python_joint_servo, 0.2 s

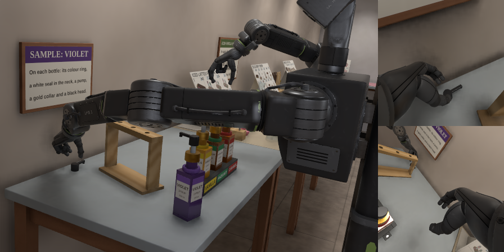R joints 150 73 -122 126 96 -72 37, 430 -257 1091, 0 0 -100, 96 27 0, 46, tips 12 10 104, 20 69 105, 5 69 105, -9 33 55, -18 33 50. L joints 89 25 -112 51 113 -29 27, 727 141 857, 0 -44 -90, -100 -1 1, 34, tips 12 -16 104, 20 -63 105, 5 -63 105, -8 -34 55, -18 -33 50. Torso joints 647. Base. Camera -50 1000 1249, 41 -88 -24, -89 -44 9
right.servo_j([2.621, 1.281, -2.135, 2.201, 1.679, -1.251, 0.643])
right.gripper.move(0.046)
right.move_thumb(0.012, 0.010, 0.104)
right.move_index(0.020, 0.069, 0.105)
right.move_middle(0.005, 0.069, 0.105)
right.move_ring(-0.009, 0.033, 0.055)
right.move_little(-0.018, 0.033, 0.050)
left.servo_j([1.560, 0.440, -1.952, 0.890, 1.966, -0.507, 0.478])
left.gripper.move(0.034)
left.move_thumb(0.012, -0.016, 0.104)
left.move_index(0.020, -0.063, 0.105)
left.move_middle(0.005, -0.063, 0.105)
left.move_ring(-0.008, -0.034, 0.055)
left.move_little(-0.018, -0.033, 0.050)
torso.move(0.647)
base.move(0.000, 0.000, 0.000)

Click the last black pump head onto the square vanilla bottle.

right.move_index(0.020, 0.068, 0.105)
right.move_middle(0.005, 0.068, 0.105)
right.move_little(-0.018, 0.033, 0.049)
left.servo_j([1.540, 0.426, -1.953, 0.873, 1.958, -0.487, 0.480])
left.move_little(-0.017, -0.033, 0.050)
